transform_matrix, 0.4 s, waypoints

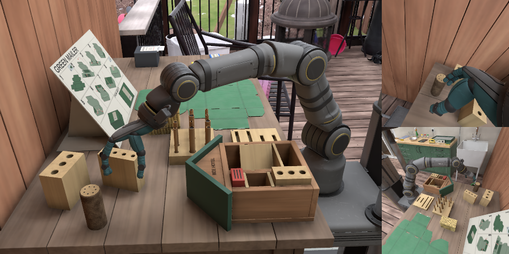R 575 248 979, 9 40 -91, 98 -22 0, 58, tips 12 4 105, 18 75 106, 4 75 105. Base. Camera 429 824 1400, 1 -87 -49, -100 1 -3
matrix: 0.196 0.977 0.088 0.575 0.891 -0.215 0.400 0.248 0.410 0.000 -0.912 0.979; gripper: 0.058; thumb: 0.012 0.004 0.105; index: 0.018 0.075 0.106; middle: 0.004 0.075 0.105
base: 0.000 0.000 0.000

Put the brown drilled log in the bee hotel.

matrix: 0.227 0.965 0.134 0.648 0.836 -0.264 0.481 0.252 0.500 0.003 -0.866 0.960
